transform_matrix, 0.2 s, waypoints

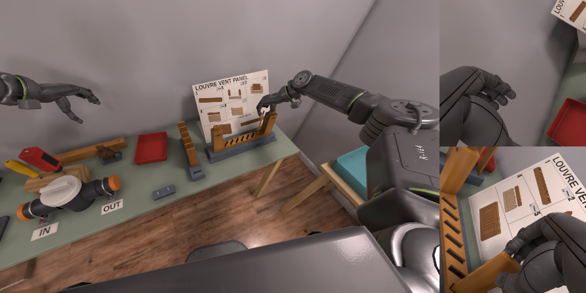R 623 -309 984, 4 6 -100, 52 85 8, 13, tips 13 26 104, 20 52 106, 5 52 105, -9 34 53, -18 33 48. L 563 327 1141, 16 -8 -98, -89 42 -18, 66, tips 12 0 104, 18 -78 106, 3 -79 105, -11 -79 102, -23 -80 90. Base. Head -10 52. Camera 128 -13 1432, 60 -11 -79, -18 -98 0
right matrix: -0.853 0.520 0.043 0.623 0.522 0.851 0.064 -0.309 -0.003 0.077 -0.997 0.984; gripper: 0.013; thumb: 0.013 0.026 0.104; index: 0.020 0.052 0.106; middle: 0.005 0.052 0.105; ring: -0.009 0.034 0.053; little: -0.018 0.033 0.048
left matrix: -0.425 -0.892 0.158 0.563 -0.905 0.418 -0.077 0.327 0.002 -0.175 -0.984 1.141; gripper: 0.066; thumb: 0.012 0.000 0.104; index: 0.018 -0.078 0.106; middle: 0.003 -0.079 0.105; ring: -0.011 -0.079 0.102; little: -0.023 -0.080 0.090
base: 0.000 0.000 0.000
head: -0.176 0.906

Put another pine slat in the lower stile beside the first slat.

right matrix: -0.853 0.520 0.044 0.621 0.522 0.851 0.059 -0.308 -0.007 0.073 -0.997 0.998; thumb: 0.013 0.025 0.104; index: 0.020 0.053 0.106; ring: -0.009 0.034 0.054; little: -0.018 0.033 0.049
left matrix: -0.428 -0.890 0.158 0.563 -0.904 0.421 -0.074 0.327 -0.001 -0.174 -0.985 1.141; gripper: 0.067; thumb: 0.012 0.001 0.105; middle: 0.004 -0.079 0.105; ring: -0.010 -0.079 0.102; little: -0.024 -0.080 0.090
